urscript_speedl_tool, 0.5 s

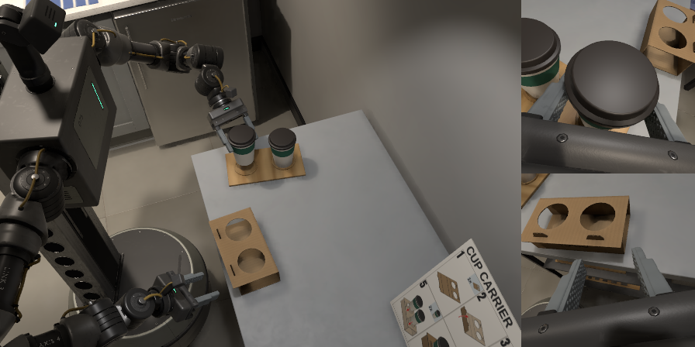R -211 1152 549, 64 58 51, 62 0 -78, 55. L -133 1155 1011, 44 53 -72, -85 0 -52, 76. Camera 2081, -5 79 61, 100 7 0

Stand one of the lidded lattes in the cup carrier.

speedl(in_tool([0.000, 0.000, 0.000, 0.00, 0.00, 0.00]), a=5) # right
rq_move(128) # right
speedl(in_tool([0.033, 0.010, 0.020, 0.00, 0.00, 0.00]), a=5) # left
rq_move(88) # left
